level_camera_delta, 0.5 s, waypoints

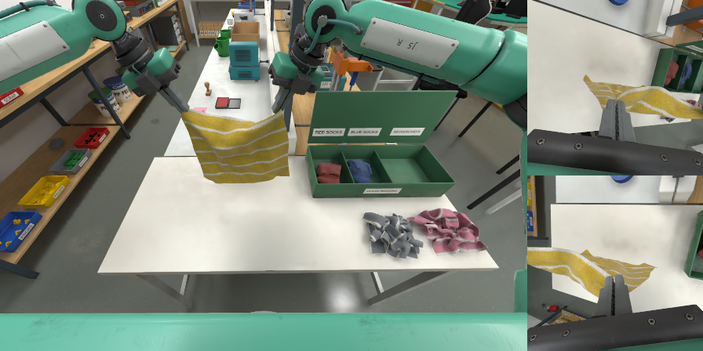R 37 274 471, -37 92 13, 90 32 29, 2. L -206 272 469, 39 91 13, 92 -39 2, 2. Base. Head 0 49. Camera 631, 0 75 66, 100 0 0

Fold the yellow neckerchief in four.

R481510584517484494503 L478510585512501504498 B500500500 E500498
